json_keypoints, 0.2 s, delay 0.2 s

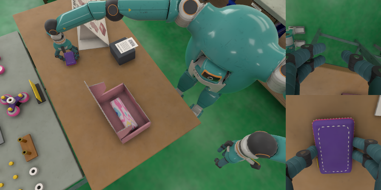R 510 -661 817, 1 -1 -100, -89 46 -1, 52, tips 0 -33 145, 12 36 146, -12 36 146. L 414 259 955, 8 -1 -100, 100 0 8, 24, tips 0 21 145, 12 -20 146, -12 -20 147. Base. Camera 700 46 1678, -33 -25 -91, -68 73 5
{"right": {"points": [509.2, -660.3, 936.6, 542.0, -677.7, 817.0, 478.5, -644.8, 816.2], "thumb": [0.0, -32.6, 144.6], "index": [11.5, 36.0, 146.1], "middle": [-11.5, 36.1, 146.0]}, "left": {"points": [404.9, 259.8, 1074.4, 436.0, 258.6, 956.4, 391.8, 258.8, 953.0], "thumb": [0.0, 21.3, 145.2], "index": [11.5, -20.0, 146.2], "middle": [-11.5, -20.2, 146.6]}, "base": [0.0, 0.0, 0.000]}

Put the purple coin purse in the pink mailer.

{"right": {"points": [509.2, -660.5, 955.8, 535.9, -674.9, 836.3, 485.6, -648.9, 835.3], "thumb": [0.0, -1.0, 132.9], "index": [11.5, 6.9, 138.1], "middle": [-11.5, 7.0, 138.0]}, "left": {"points": [405.3, 259.4, 1074.3, 436.4, 258.3, 956.3, 392.0, 258.4, 953.0], "thumb": [0.0, 21.4, 145.3], "index": [11.5, -19.7, 146.1], "middle": [-11.5, -20.9, 146.6]}}
